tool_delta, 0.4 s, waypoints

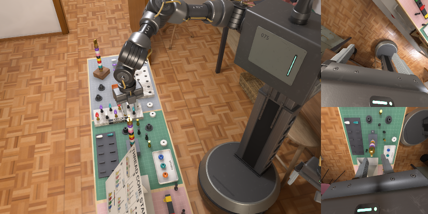R -127 862 770, 1 100 0, 91 -1 42, 37. L 424 758 347, 0 100 0, -63 0 78, 110. Camera 1160, 0 74 67, 100 0 0

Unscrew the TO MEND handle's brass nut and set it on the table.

R509488504500501527500 L500500500
